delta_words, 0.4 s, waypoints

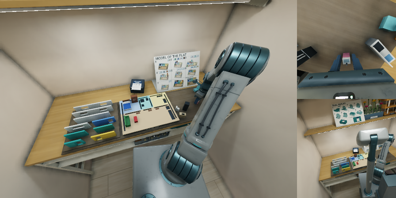R 387 607 497, 0 100 1, 77 0 63, 34. Base. Camera 645, 0 76 65, 100 0 0

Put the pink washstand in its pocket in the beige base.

R left 4 up 11 close 20 B500500500
